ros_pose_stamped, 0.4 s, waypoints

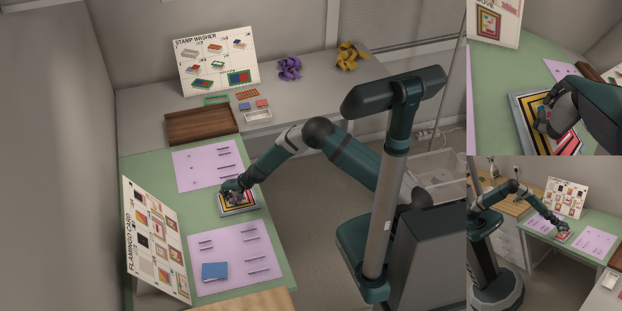R 514 470 14, -5 10 -99, 81 59 2, 6, tips 18 31 106, 18 62 108, 7 43 74. Base. Camera -705 620 1360, 74 -11 -67, -22 -97 -9
pose: {position: {x: 0.5143, y: 0.4705, z: 0.0138}, orientation: {x: -0.454, y: -0.889, z: -0.035, w: 0.046}}
gripper: {position: 0.0061}
thumb: {thumb_x: 0.0180, thumb_y: 0.0314, thumb_z: 0.1064}
index: {index_x: 0.0179, index_y: 0.0618, index_z: 0.1078}
middle: {middle_x: 0.0067, middle_y: 0.0433, middle_z: 0.0737}
base: {forward: 0.0000, left: 0.0000, turn_left: 0.000}

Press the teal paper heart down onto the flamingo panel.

pose: {position: {x: 0.5164, y: 0.4618, z: 0.0278}, orientation: {x: -0.453, y: -0.890, z: -0.035, w: 0.047}}
gripper: {position: 0.0056}
thumb: {thumb_x: 0.0181, thumb_y: 0.0313, thumb_z: 0.1064}
index: {index_x: 0.0182, index_y: 0.0614, index_z: 0.1078}
middle: {middle_x: 0.0066, middle_y: 0.0435, middle_z: 0.0727}
base: {forward: -0.0008, left: 0.0000, turn_left: 0.000}
